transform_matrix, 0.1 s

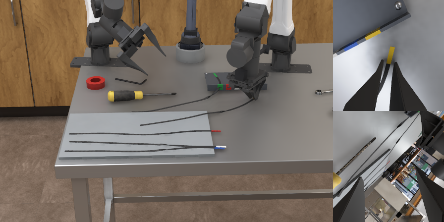R 253 -93 81, 46 75 -47, -42 65 63, 75. L 288 205 4, 0 0 -100, 53 85 0, 16. Camera 1754 105 754, -87 -9 -48, -10 99 -1
right matrix: -0.784 -0.419 0.458 0.253 0.091 0.653 0.752 -0.093 -0.614 0.631 -0.474 0.081; gripper: 0.075
left matrix: -0.847 0.532 0.002 0.288 0.532 0.847 -0.002 0.205 -0.002 -0.001 -1.000 0.004; gripper: 0.016

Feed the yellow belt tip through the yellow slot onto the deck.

right matrix: -0.784 -0.419 0.457 0.253 0.090 0.652 0.752 -0.093 -0.614 0.631 -0.474 0.081
left matrix: -0.846 0.534 0.002 0.288 0.534 0.846 -0.002 0.205 -0.003 -0.001 -1.000 0.004; gripper: 0.007
